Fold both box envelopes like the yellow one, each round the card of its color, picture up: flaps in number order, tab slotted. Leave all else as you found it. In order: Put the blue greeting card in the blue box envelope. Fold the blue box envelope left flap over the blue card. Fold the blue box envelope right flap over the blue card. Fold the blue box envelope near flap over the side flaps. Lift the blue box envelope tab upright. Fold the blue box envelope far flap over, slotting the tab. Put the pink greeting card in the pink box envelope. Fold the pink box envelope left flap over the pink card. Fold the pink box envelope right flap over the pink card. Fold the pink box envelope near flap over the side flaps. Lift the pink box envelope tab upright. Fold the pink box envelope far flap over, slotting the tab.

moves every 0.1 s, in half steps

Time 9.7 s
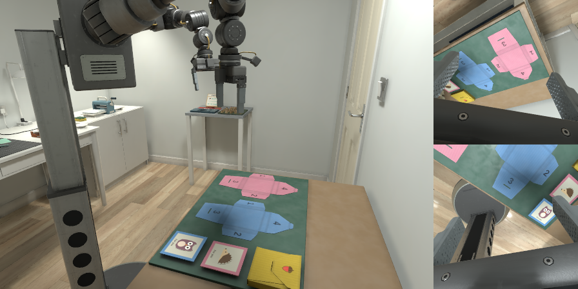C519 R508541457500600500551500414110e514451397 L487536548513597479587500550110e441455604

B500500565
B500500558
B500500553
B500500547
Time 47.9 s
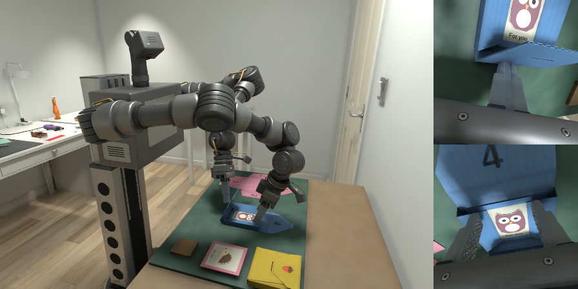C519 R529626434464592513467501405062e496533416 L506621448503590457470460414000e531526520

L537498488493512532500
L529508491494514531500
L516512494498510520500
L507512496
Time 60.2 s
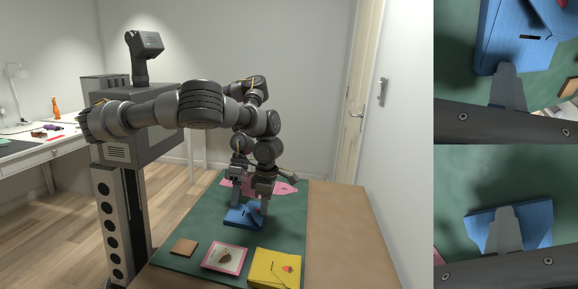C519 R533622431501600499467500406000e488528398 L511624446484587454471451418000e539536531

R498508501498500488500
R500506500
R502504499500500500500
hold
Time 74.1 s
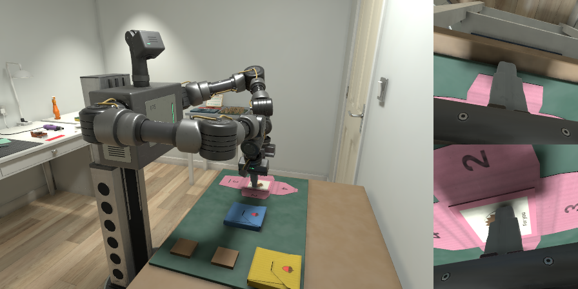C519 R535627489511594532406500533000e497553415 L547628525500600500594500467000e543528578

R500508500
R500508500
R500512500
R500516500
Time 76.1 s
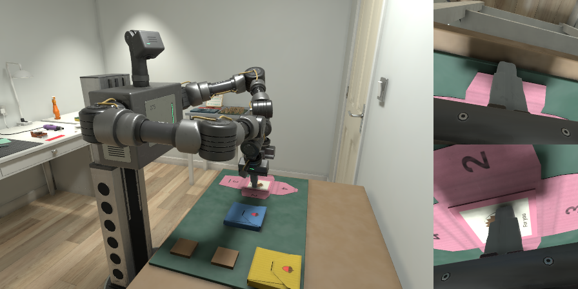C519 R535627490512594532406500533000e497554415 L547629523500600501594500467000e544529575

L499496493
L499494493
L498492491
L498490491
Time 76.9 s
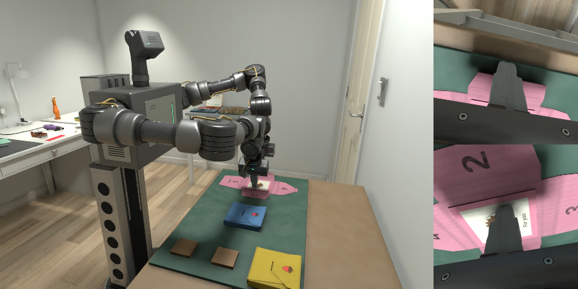C519 R535627489512594532406500533000e497554415 L546625523503600509594500467000e543526570

L495486478506500498500
L491486471494500502500
L489490462484500506500
L488496458482500507500e501502510
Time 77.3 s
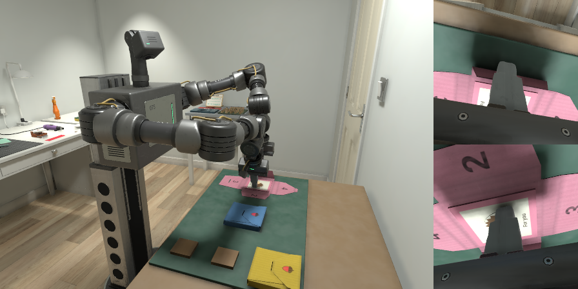C519 R535627489512594532406500533000e497554415 L544623516502600503594500467000e543524567

L489506462485500507500e501506502
L494512477
L507516518502500499500
L522518555509500495500
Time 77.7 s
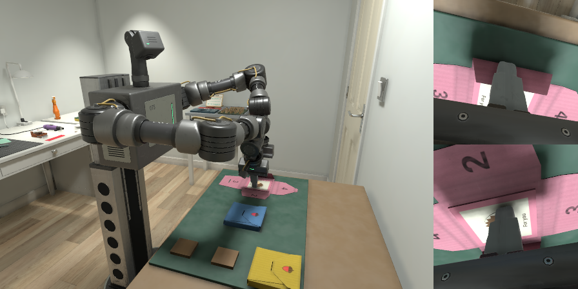C519 R535627489512594533406500533000e497554415 L544625515501600501594500467000e543526568

L521526553504500499500
L511530525497500503500
L498518486496500501500
L488506461
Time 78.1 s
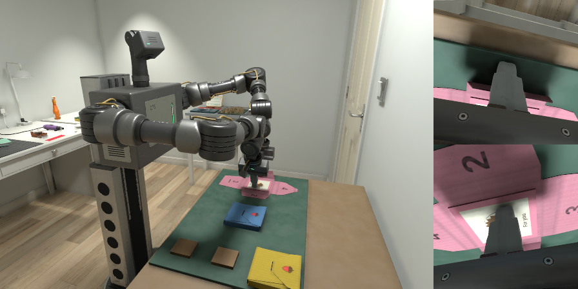C519 R535627489512594532406500533000e497554414 L545629518500600500594500467000e544529572

L489500462496500501500
L496500480494500502500
L498494488487500506500
L498490488480500507500
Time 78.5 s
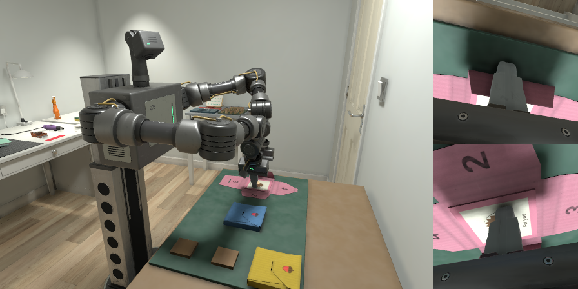C519 R535627489512594532406500533000e497554415 L544628515498600494594500467000e544530571

R500516500 L497488484481500505500
L496488480484502506500
L493490470482502507500e497502515
L489494465481500508500
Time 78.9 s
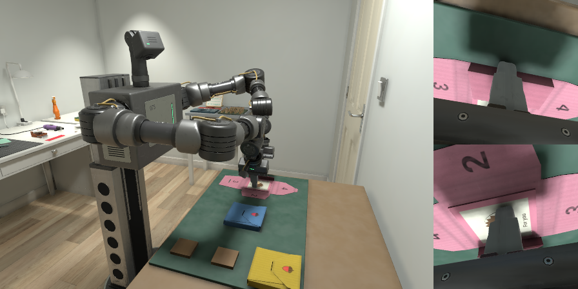C519 R535627489512594532406500533000e497554415 L542626510494598482594500466000e544531578

L492490475480500507500
L497486487480500507500
L497478487
L495476481
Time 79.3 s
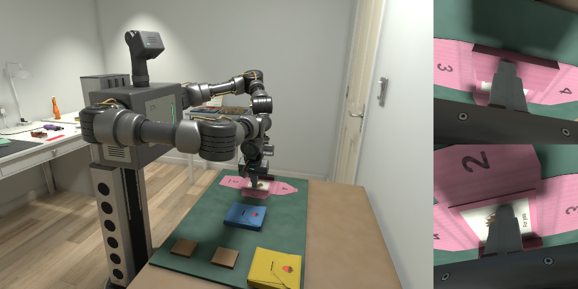C519 R535627489512594532406500533000e497554414 L541622507490595471594499467000e543532584

L493484472
L491500471
L497516484
L502526496
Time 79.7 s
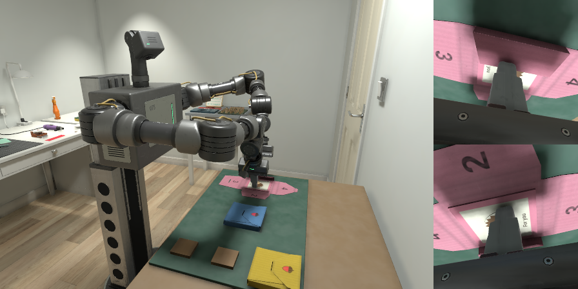C519 R535627489512594533406500533000e497554415 L539623502490595471594499467000e544532579

L502530499
R500514500 L500528497
R500506500 L500522497
R498494494497500503500 L503514500
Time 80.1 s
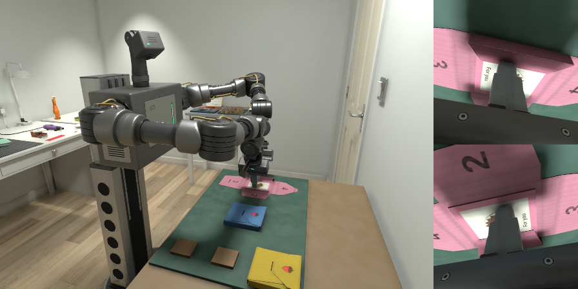C519 R534627489511594532406500533000e497554415 L539626502490595471594499466000e544535578

R487488466487500506500e501464502 Le502510499
R480486436474500509500e501430504
R474494415466500513500e499418508
R471502412468500511500e496428508 Le500502497
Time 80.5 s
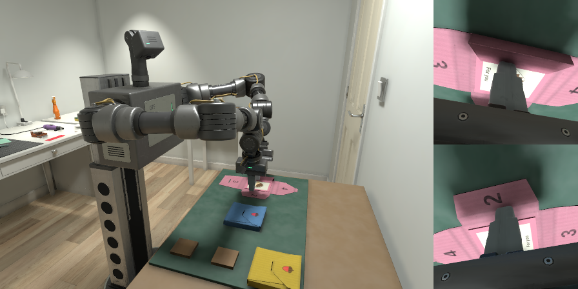C519 R529625475505599513406500533000e497542415 L539626502490595471594499466000e544536578

R477512428472500510500e497450513
R486518449478500508500e501474517
R494514474487500506500
hold
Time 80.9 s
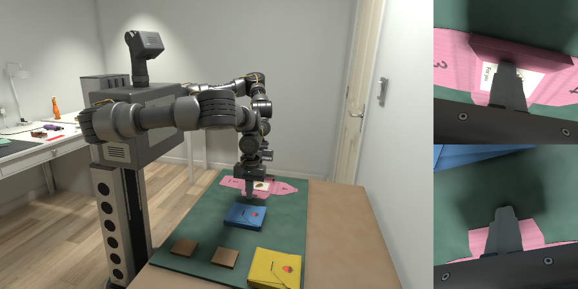C519 R526628466500600500406500533000e497535418 L539626502490595471594500466000e544535578

R502502499
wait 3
R503504500
R504504499
R504504499
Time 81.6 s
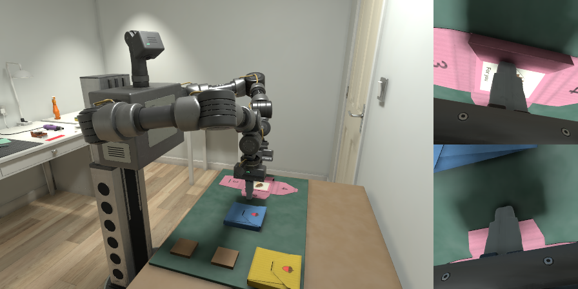C519 R526628466500600500406500533000e497535418 L539626502490595471594499466000e544535578

hold
hold
hold
R503508503
R504512507500498500500
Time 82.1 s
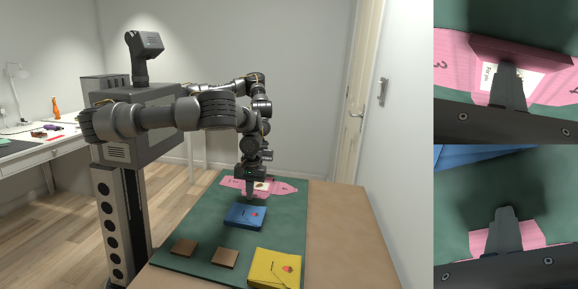C519 R526629466500600500406500533000e498536418 L539626502490595471594499466000e544535578

R506510510
R507504512
R507500512
R505496506
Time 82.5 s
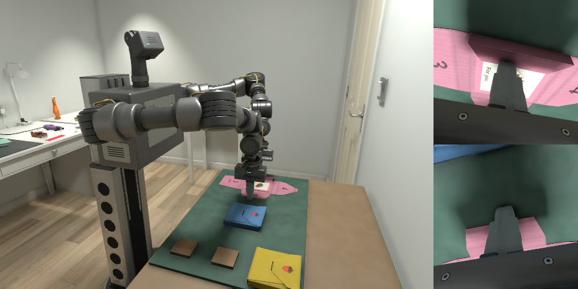C519 R527629468500600499406500533000e498536421 L539626502490595471594499466000e544535578

R503494500
R501498494
R501506494
R502510499
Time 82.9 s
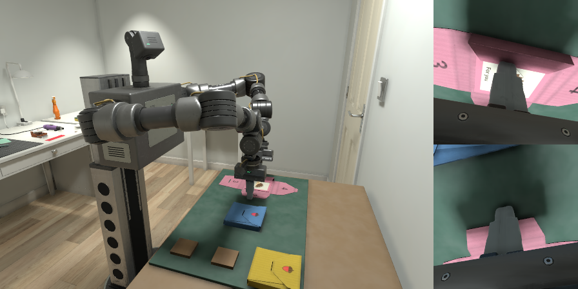C519 R527629467500600500405500533000e498536419 L539626502490595471594499466000e544535578

R504506505
R505504509
R505502509
hold
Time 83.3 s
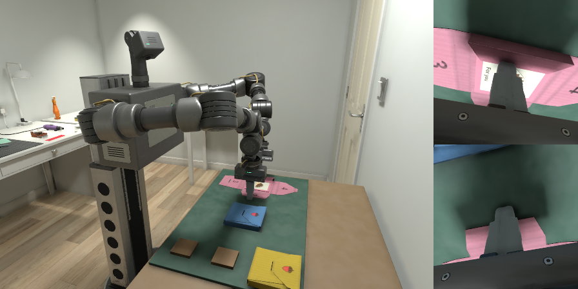C519 R527629468500600499406500533000e498536420 L539626502490595471594499466000e544535578

R504498507
R504496507503500500500
R504492507
R504492507
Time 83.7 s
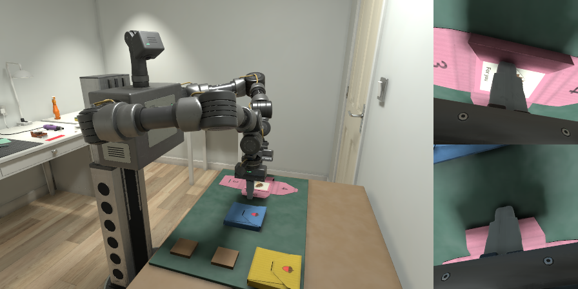C519 R527628468500600499406500533000e498536420 L539626502490595471594500466000e544535578

R504490507498500501500e500482513
R504490507493500504500e503474531
R506490510487500503500e505470553
R507488515485500504500 L501514502
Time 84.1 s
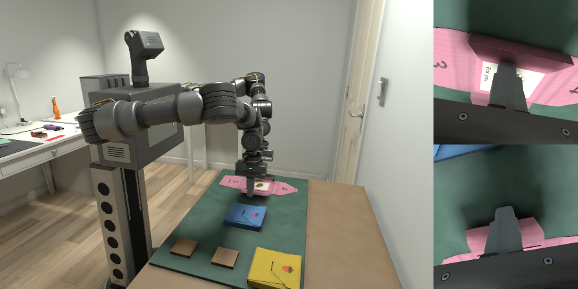C519 R527626468498600493406500533000e499531427 L539626502490595471594499466000e544535578

R509486521494498502500
R512486529507498499500
R516492538516500494500
R517498543518500493500
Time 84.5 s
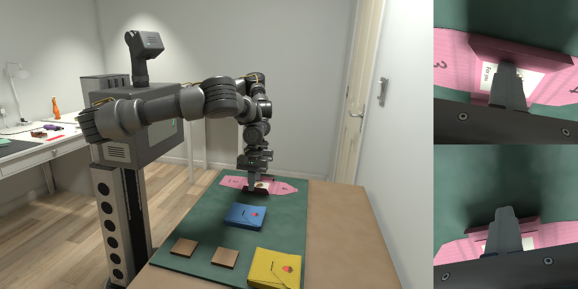C519 R529623474498600495405500533000e499529431 L539626502490595471594499466000e544535578

R515504540515500496500
R509510524509500498500
R496516483498500501500
R484520443490500503500
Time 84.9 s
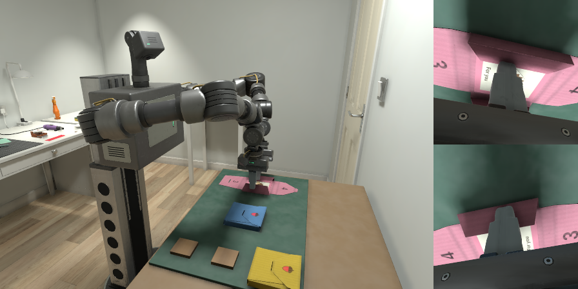C519 R530624477500600500405500533000e499532430 L539626502490595471594499466000e544535578

R484526446496500501500
R494530474504500499500
R506520510e503510503
R514506538503500500500e507502533
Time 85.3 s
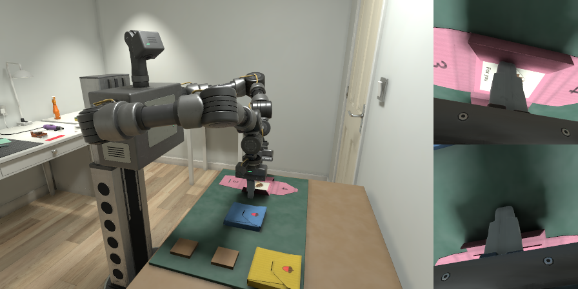C519 R528629471500600500405500533000e499534425 L539626502491595471594499467000e544535578

R514502538503500500500
R509502521506500498500
R506496510513500494500
R506492510520500493500
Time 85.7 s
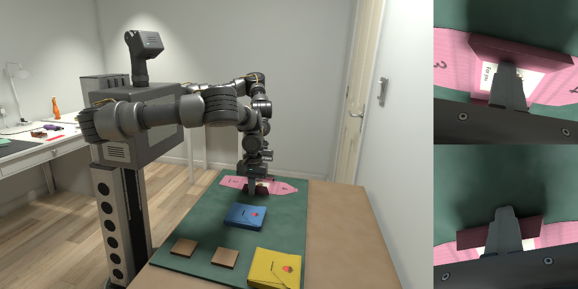C519 R530629476502600504406500533000e499535426 L539627502491595471594499466000e544535578

R509488514519500495500
R510488518516500494500
R513490531518500493500
R515494537519500495500
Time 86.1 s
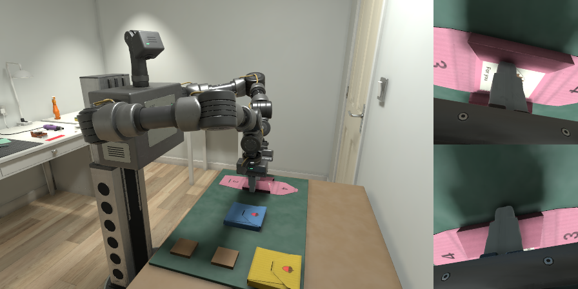C519 R531626479506598516406500533000e498536419 L539627502491595471594499466000e544535578

R512490527520500493500
R506486513519500492500
R506478510508500485500
R510474518498500478500
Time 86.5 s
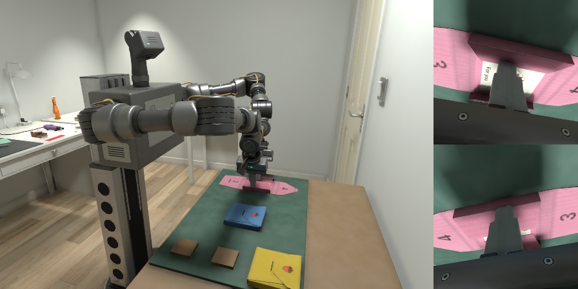C519 R532623483513595528406504533000e496537413 L539627502490595471594499467000e544535578

R513482528492500475500
R510496528491500476500 L501514502
R507514515491500476500
R505526503491500476500
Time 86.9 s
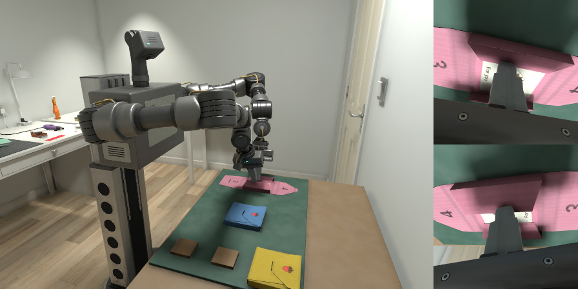C519 R534622489531593522408523532000e498535419 L539627502490595471594499466000e544535578

R503530500496500485500
R503528503
R504520502
R503516500
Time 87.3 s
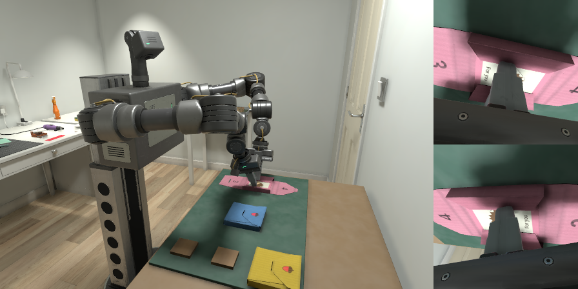C519 R534626489537591520410530531000e498539420 L539627502491595471594499467000e544535578

hold
L501514502
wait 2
L500504503501498502500
L501494504
